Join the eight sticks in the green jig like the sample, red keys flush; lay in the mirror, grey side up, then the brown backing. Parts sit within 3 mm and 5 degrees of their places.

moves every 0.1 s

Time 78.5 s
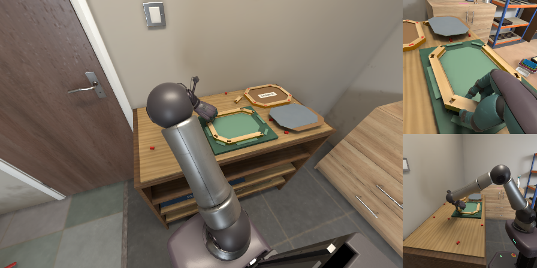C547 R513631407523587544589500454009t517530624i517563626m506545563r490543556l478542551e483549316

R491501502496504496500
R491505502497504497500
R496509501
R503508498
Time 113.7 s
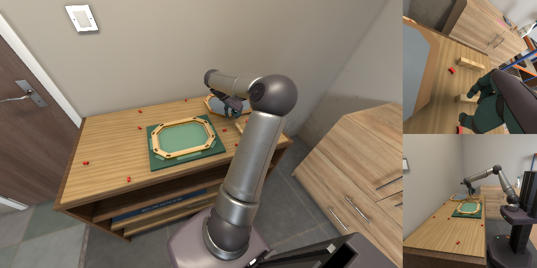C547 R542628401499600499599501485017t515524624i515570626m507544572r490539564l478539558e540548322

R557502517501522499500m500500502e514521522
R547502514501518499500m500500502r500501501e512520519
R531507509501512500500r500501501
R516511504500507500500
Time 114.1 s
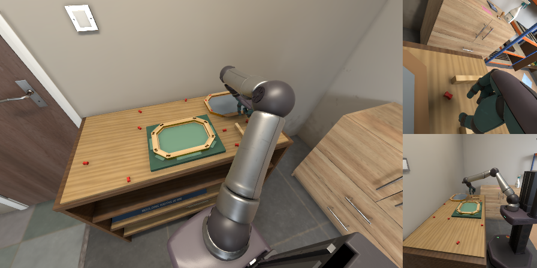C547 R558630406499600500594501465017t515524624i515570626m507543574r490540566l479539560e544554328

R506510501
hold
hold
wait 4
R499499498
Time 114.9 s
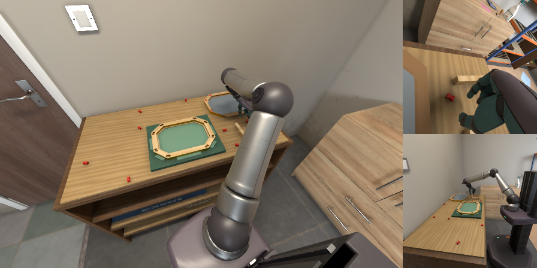C547 R559632406500600500593500463017t515524624i515570626m507543574r490540566l479539560e545556330

hold
hold
hold
R504502502t501505500i500494500
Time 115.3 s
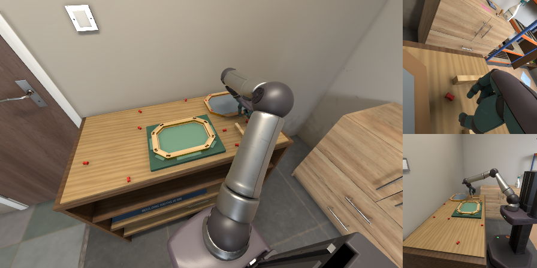C547 R559632406500600500593500463017t515524624i515569626m507543574r490540566l479539560e545556330

R508505505501500499500
R512508508t500505500i500494500
R514510508t500504500
R512509507t500504499i501493498m499500499r500500499l500500499
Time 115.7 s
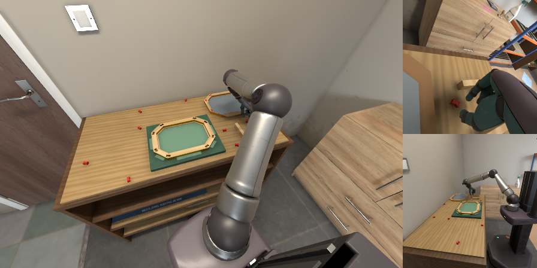C547 R563635409500600500593500463008t515530624i515563626m507544574r490540566l479539560e545558332

R510507505t500502500i500499499m499500500r499500500l500500499
R506503503i500501500l500501500
Rr500500501l500500501
hold
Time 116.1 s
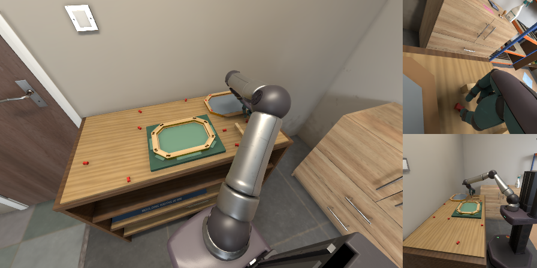C547 R565636411500600500593500463006t515531624i516562625m506544574r490540566l479539560e546560333

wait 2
R499501499
R499503499
R499505499
R500505498
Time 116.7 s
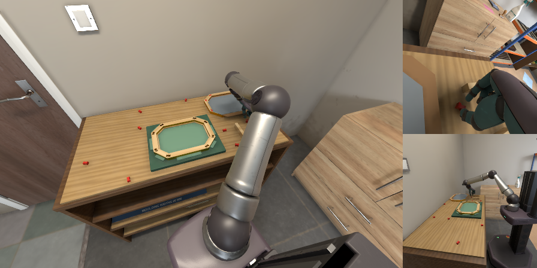C547 R565638411500600500593500463006t515531624i516562625m506544574r490540566l479539560e546560334

R500506498
R500506498
R500506499
R499506499
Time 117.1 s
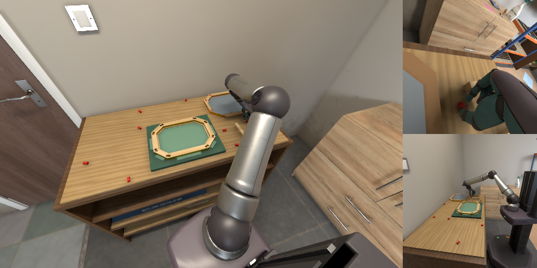C547 R565640410500600500593500463006t515531624i516562625m506544574r490540566l479539560e546561334

R499506499500500501500
R499506499
R500504499e505503501
hold
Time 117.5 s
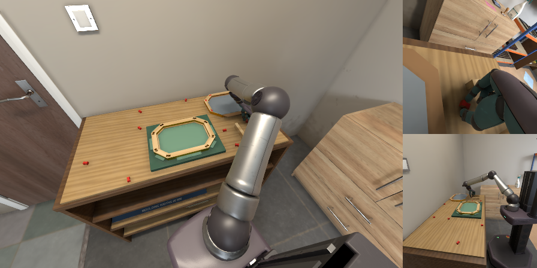C547 R565642411500600500593500463006t515531624i516562625m506544574r490540566l479539560e547562335

hold
R500500498
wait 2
Rt500505500i500496500
hold
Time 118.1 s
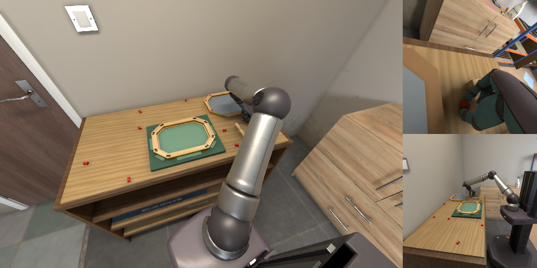C547 R565643410500600500593500463005t515532624i516561625m506544574r490540566l479539560e548562335

Rt500505500i500495500
Rt500505500i501495500
Ri501495500
Rt500502499i500497499r500500499l500500499
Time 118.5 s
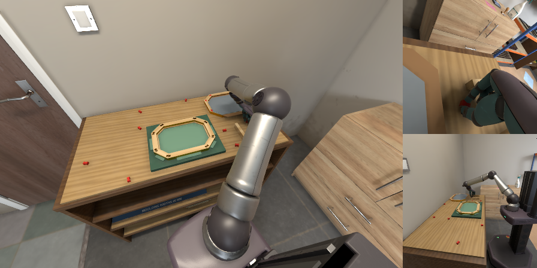C547 R565643410500600500593500463000t515537625i516557626m506544574r490540566l479539560e548562335

Rt501507497i501493497m500500498r500500498l500500498
Rt501511495i502489495m501500497r500500497l501500497
R500493499t501513495i502489495r500500497
R500482499i502488496m500500497r500500497l501501497
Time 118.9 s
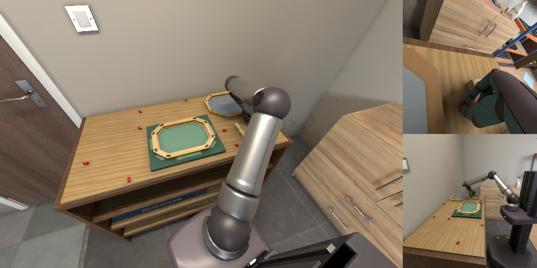C547 R565642410500600500593500463000t515538624i517556625m506544572r490540564l479539557e547562335

R499467498m500500497r500500497
R497453497m500500497r500500497l500500498
R486453489500498500500m500500497r500500497l500500498e492479483
R467465476500494500500e490472474
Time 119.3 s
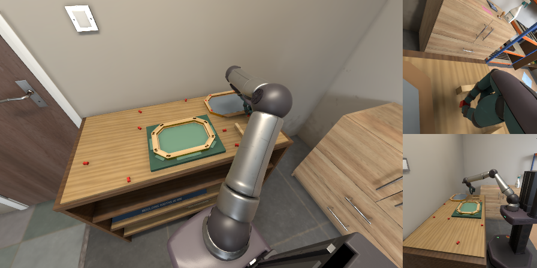C547 R563629409500600500593501464000t515538623i517556625m506544568r490540560l479540555e545557331

R451482464500492500500t502512496i501488495m500500497r500501497l500501498e487468468
R442493457500491499500e484469466
R440499455500490499500m500500497l500501498e482472468
R439501455500490500500t503513496i502488495r499501499e481476470
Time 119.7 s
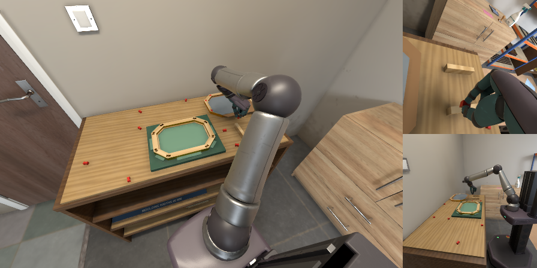C547 R545625396500600501597500474000t515538624i516555625m506544565r490541558l478541552e540546319

R439501455499490500500m500501498e481479472
R439501455499490501500m500501498r500501499l500501499e481482474
R443502458499491500500e482485478
R451502463500492500500e485489482
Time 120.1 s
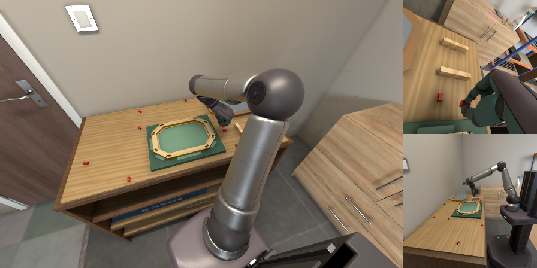C547 R523625381501600500599499486000t516538624i516555625m506545563r490542556l478542551e533539310

R464506473500494500500r500501499
R479511484
R491513492
R498509497499500501500
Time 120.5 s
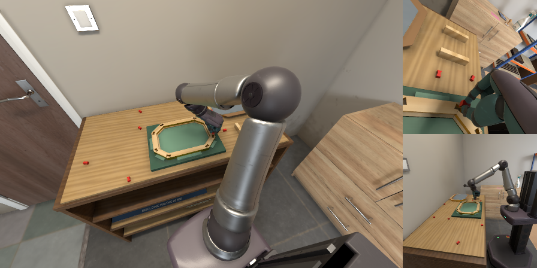C547 R514628374501600501600499492000t516538624i516555625m506545563r490543556l478542551e530538308

hold
hold
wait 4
R501500500
hold
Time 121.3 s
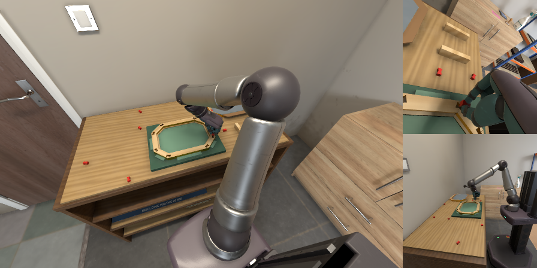C547 R513629374500600500600500491000t516538624i516555625m506545563r490543556l478542551e530538309

hold
R501499499
hold
R501500499
R500504499500502497500
R500507499499503495500
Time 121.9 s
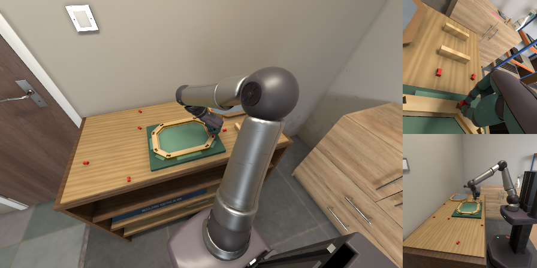C547 R514630374502600500600498490000t516538624i516555625m506545563r490543556l478542551e530538309

R500508499499503495500
R501508499
R501505499
R501503498
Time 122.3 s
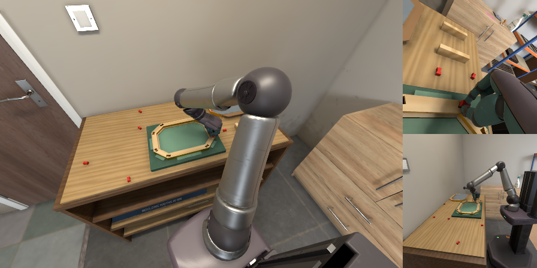C547 R514633373505600499599494488000t516538624i516555625m506545563r490543556l478542551e530540313

R500501499
R500501499
hold
R499500499
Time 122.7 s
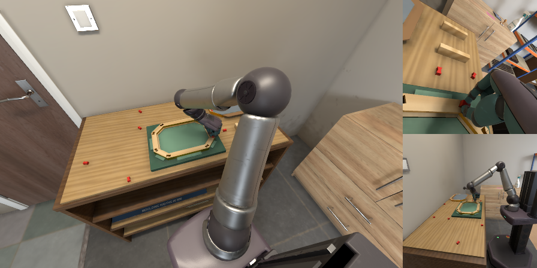C547 R514633373505600499599494488000t516538624i516555625m506545563r490543556l478542551e529540313

R500500499500500502500
R501500499500500503500
R502501499501500504500
R502501499501500504500
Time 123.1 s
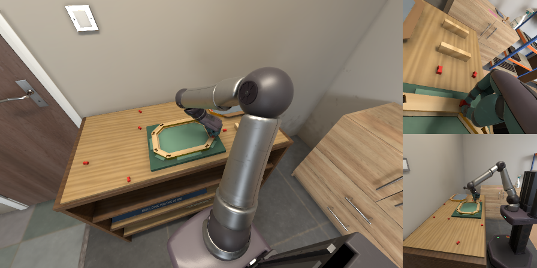C547 R514634373502600499599498488000t516538624i516555625m506545563r490543556l478542551e530540312

hold
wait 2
Rt501510497i501491497
R501499499t500503499i500497499
Rt500499500i500501500
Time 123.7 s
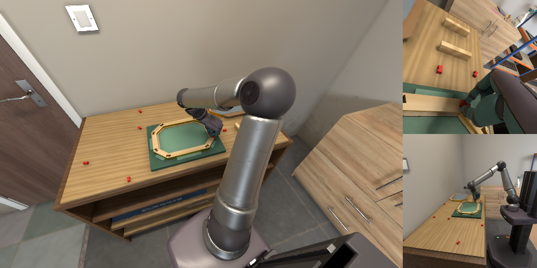C547 R514634373500600500599500488000t515537624i516556625m506545563r490543556l478542551e530539312

R500498499t500497500i499503500
R499495500500500501500t500495500i499505500
R498492500t500490500i499511500m500499505r500500503l500498504
R495490501500500503500i499509500m500499504r500499503l500499503
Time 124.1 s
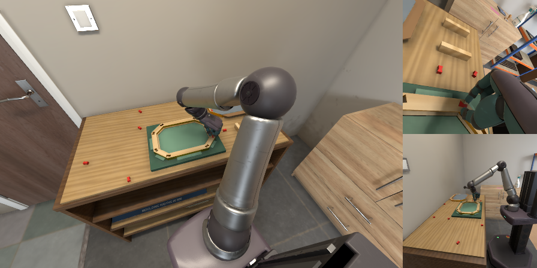C547 R513632374500600499599500488006t515532624i515562625m507545563r490543556l478541552e530539311

R491491501501500505500t500495500m500499508r500498507l501498506
R489495501501500506500m500500505r500499504l500500503
R489499501501500505500l500500503e503501502
R493504501m500500502r500500502l500500502
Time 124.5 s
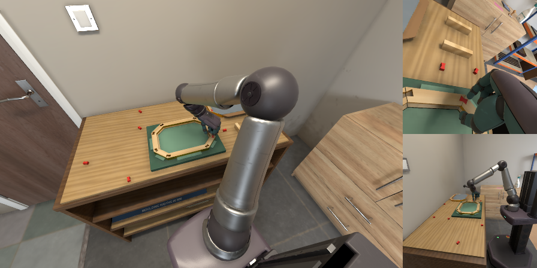C547 R510630374494600500599506488014t515527624i515568625m507544571r490541562l478540557e530538310

R496508500m500500502
R499509499m500500502r500500502
R500509499m500500502r500500502l501500501
R501506499m499500502
